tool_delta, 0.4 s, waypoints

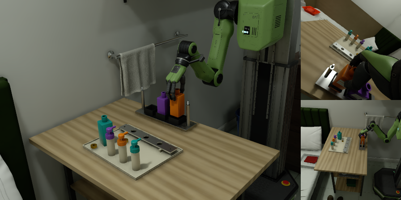R 95 597 1424, 2 100 2, -69 3 -73, 44, tips 15 18 124, 24 77 125, 6 77 125, -10 43 55. Base. Camera 1505, -2 40 92, 100 5 0

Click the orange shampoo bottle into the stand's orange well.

R501500515500500500485t503534490i499481496m499483495r500499500 B500500500
